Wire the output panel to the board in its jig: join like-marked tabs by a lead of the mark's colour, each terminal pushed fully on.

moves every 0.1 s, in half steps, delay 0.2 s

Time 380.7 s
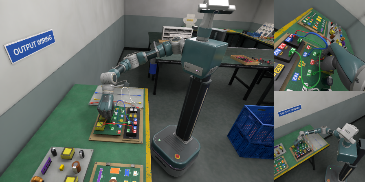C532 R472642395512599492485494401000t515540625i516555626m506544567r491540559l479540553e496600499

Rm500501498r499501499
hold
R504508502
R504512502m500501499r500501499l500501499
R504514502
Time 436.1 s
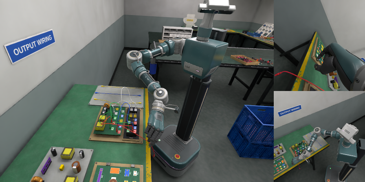C532 R523638357461587471502469405009t515529624i515565625m507543574r490540566l478539559e503589466

R528504524527506482500e522546493
R527502519522500483500e522540493
R525500516518496484500e520538497
R521500514516494485500e516530498
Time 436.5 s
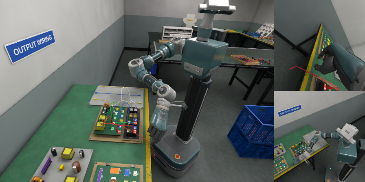C532 R529639362473596491491488401009t515529624i515565625m507543574r490540566l478539559e508600465

R519500511511494489500e513522497
R515498509507496492500e509516498
R509498505504498495500e504508499
Re503502498
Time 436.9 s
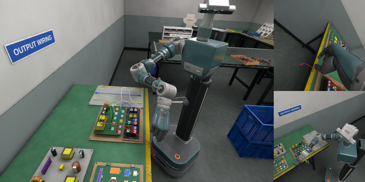C532 R533639365483599500495499400009t515529624i515565625m507543574r490540566l478539559e510605465

R503500500
hold
hold
R505520496506508511500t500502500i500499500
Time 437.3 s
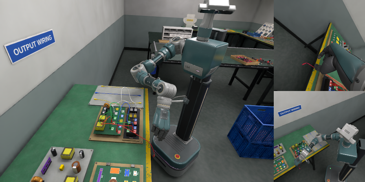C532 R534639366485599501495500400009t515529624i515565625m507543574r490540566l478539559e511605465

R508542491510516523500
R513550487511518527500t501506499i501494499m500500499r500500499l501501499
R513550487511518527500t500499500i500499500m499500500r500500501l501500500
R511550489511520527500t500504499i500496499r500500499
